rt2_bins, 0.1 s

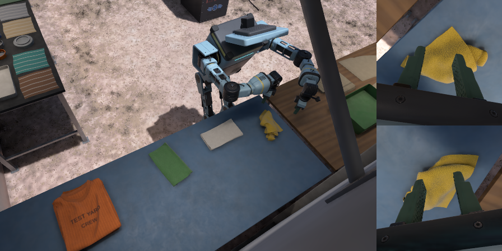R 432 9 1012, 0 0 -100, -54 84 0, 38. L 610 140 1012, 0 0 -100, 58 -82 0, 38. Base. Camera 1059 -1100 2323, -45 34 -83, 53 85 6

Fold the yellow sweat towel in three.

0 127 139 120 129 128 116 166 127 121 121 128 127 115 167 128 128 128
